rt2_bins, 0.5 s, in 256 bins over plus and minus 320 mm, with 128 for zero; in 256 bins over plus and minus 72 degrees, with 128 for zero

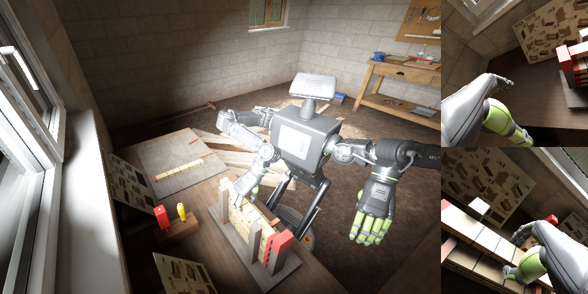R 513 66 255, 1 0 -100, 98 -20 1, 45, tips 15 17 124, 24 77 125, 6 77 125, -10 41 62, -22 40 55. L 386 383 360, -1 0 -100, -97 -26 0, 96, tips 15 12 123, 21 -106 124, 4 -106 125, -13 -107 122, -28 -104 102. Base. Camera 904 389 896, -52 -62 -59, -75 67 -3

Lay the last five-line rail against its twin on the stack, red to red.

0 106 121 141 128 128 126 140 128 128 128 128 128 128 128 128 128 128 128 129 128 128 129 128 128 128 128 128 128 0 128 128 128 128 128 128 128 128 128 128 128 128 128 128 128 128 128 128
